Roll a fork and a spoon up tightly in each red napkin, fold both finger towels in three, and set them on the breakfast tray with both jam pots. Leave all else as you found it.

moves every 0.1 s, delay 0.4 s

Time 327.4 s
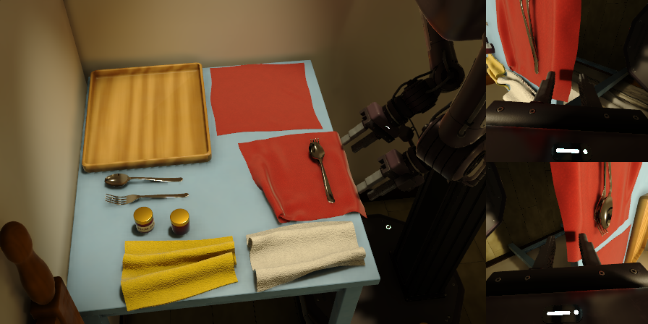C549 R569760490430571491430429492036e606662549 L573760451430571492570571508036e588668404

R498501499 L498503500e503500499
R498501500 L498502500
L499501500
hold
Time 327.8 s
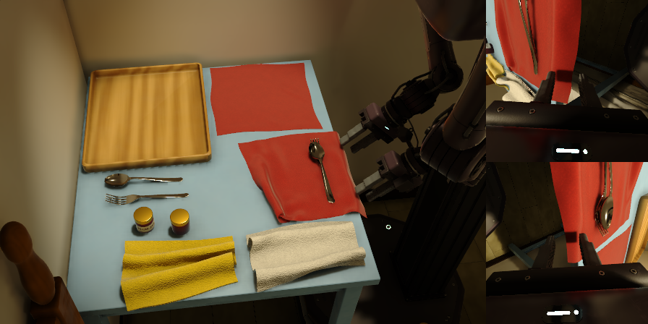C549 R568761490430571491430429492044e605662549 L572761451430571492570571508037e590668404

hold
hold
hold
hold
L500500500
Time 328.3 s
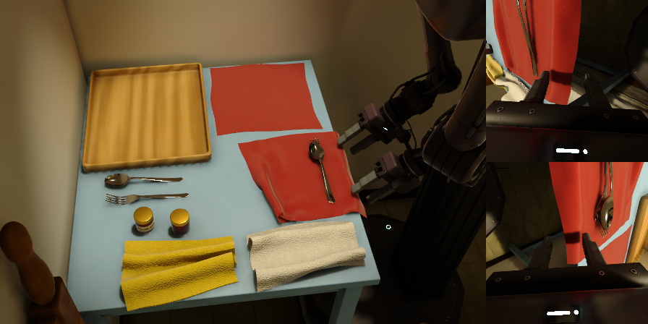C549 R567762490430571491429430492046e605662548 L572762451430571492570571508054e590668403

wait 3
R498500499 L497500500
R495501499 L493501499e501500497
R492502499 L490501498e501500495
R491501499 L490501498e500500494
R491500498 L490501498e500500495
R492500498 L490499499e500499495
R493499499 L493497499e500499495
